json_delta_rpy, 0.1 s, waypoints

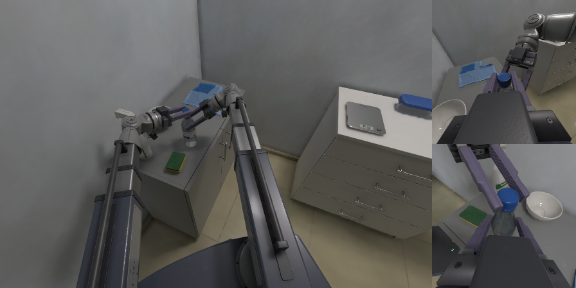R 657 -139 142, 16 81 -56, 98 -19 0, 56. L 657 -140 213, 38 -89 -26, -92 -39 0, 30. Camera 32 -29 733, 60 -24 -77, -37 -93 0

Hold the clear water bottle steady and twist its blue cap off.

{"right": {"position": {"x": 0.7, "y": -0.1, "z": -0.5}, "rotation": {"roll": -0.8, "pitch": 0.1, "yaw": -0.2}, "grip": 0.64}, "left": {"position": {"x": -0.2, "y": 0.0, "z": 0.0}, "rotation": {"roll": 0.0, "pitch": 0.1, "yaw": 14.3}, "grip": 0.00}}
